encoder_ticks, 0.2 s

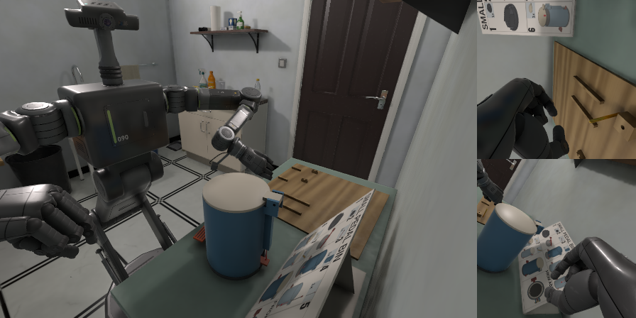R joints 82 67 -62 81 133 -70 -55, 506 -312 1136, 17 39 -90, 37 82 43, 5, tips 15 33 124, 15 61 126, 7 44 74, -10 40 66, -21 39 59. L joints 86 58 -107 131 19 -92 47, 437 305 941, 22 70 -68, -95 31 1, 6, tips 18 -31 107, 18 -62 108, 6 -43 74, -10 -40 66, -21 -39 59. Torso joints 310. Base. Camera 825 -353 1383, -56 70 -44, 78 63 1
2983,2811,1343,2967,3561,1252,1424,5,15,33,124,15,61,126,7,44,74,-10,40,66,-21,39,59,3032,2704,828,3539,2260,999,2588,6,18,-31,107,18,-62,108,6,-43,74,-10,-40,66,-21,-39,59,310,0,0,2048

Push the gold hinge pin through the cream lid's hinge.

2983,2812,1343,2967,3560,1252,1424,5,15,31,124,15,61,126,7,44,75,-10,41,66,-21,39,60,2980,2709,776,3538,2136,1006,2591,7,18,-31,107,17,-62,108,6,-44,74,-10,-40,65,-21,-39,59,310,0,0,2048
